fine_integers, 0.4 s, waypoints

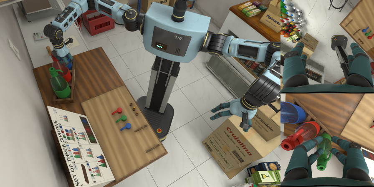R 321 -560 300, -3 -1 -100, 26 97 -1, 21, tips 18 -19 131, 19 18 131, -19 19 131, -19 -18 131. L 465 346 505, 0 0 -100, 0 -100 0, 112, tips 19 66 131, 19 -66 131, -19 -66 131, -19 66 131. Base. Camera 901 75 1165, -52 -14 -84, -35 94 7
32057,-55987,30034,-4095,-30861,148,2097,1849,-1882,13104,1857,1835,13084,-1857,1853,13121,-1857,-1849,13114,46514,34580,50480,-31414,-16,31,11170,1857,6611,13104,1857,-6610,13103,-1857,-6609,13103,-1857,6614,13101,0,0,0

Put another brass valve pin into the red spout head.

35570,-41117,22828,-4113,-31000,-70,2094,1849,-1846,13064,1857,1755,13086,-1857,1843,13114,-1857,-1858,13108,46533,34601,50464,-31416,-16,11,11170,1857,6610,13104,1857,-6610,13103,-1857,-6609,13103,-1857,6614,13101,-2,-1,-1
